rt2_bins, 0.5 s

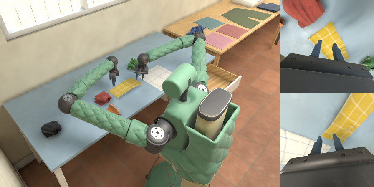R 596 -259 889, 19 -1 -98, 77 63 14, 36. L 709 -76 904, 5 -5 -100, 63 -78 7, 36. Base. Camera -353 895 2031, 48 -58 -66, -78 -63 -1

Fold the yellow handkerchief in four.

0 131 142 128 119 138 188 163 152 111 128 130 143 61 163 128 128 128
